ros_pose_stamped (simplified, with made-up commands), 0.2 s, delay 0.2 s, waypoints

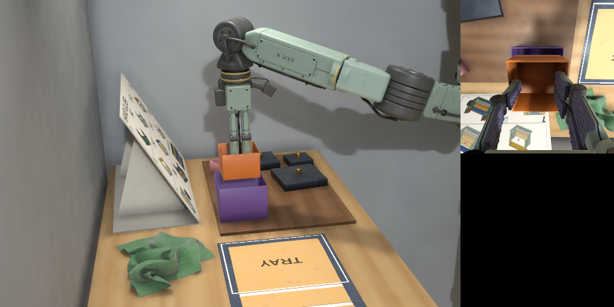R 805 92 165, 0 0 -100, -10 99 0, 53. Base. Camera 835 1383 620, -1 -94 -34, -100 2 -4
pose: {position: {x: 0.8051, y: 0.0917, z: 0.1645}, orientation: {x: 0.052, y: -0.999, z: 0.000, w: 0.001}}
gripper: {position: 0.0532}
base: {forward: 0.0000, left: 0.0000, turn_left: 0.000}

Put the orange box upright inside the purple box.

pose: {position: {x: 0.8050, y: 0.0918, z: 0.1605}, orientation: {x: 0.053, y: -0.999, z: -0.001, w: 0.000}}
gripper: {position: 0.0546}
base: {forward: -0.0002, left: 0.0000, turn_left: 0.000}
